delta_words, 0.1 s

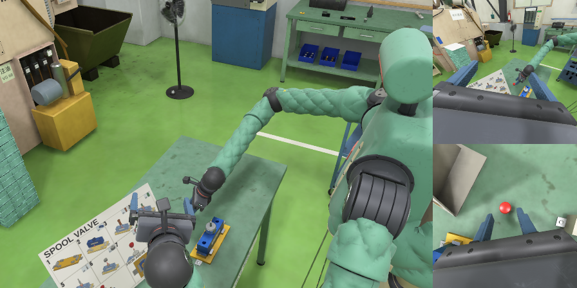R -107 1110 1004, -49 87 0, 0 0 100, 50. L -125 602 573, -20 19 96, 95 27 14, 110. Base. Camera 1169, 0 60 80, 100 -1 0

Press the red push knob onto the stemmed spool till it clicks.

R left 3 down 4 away 1 L right 0
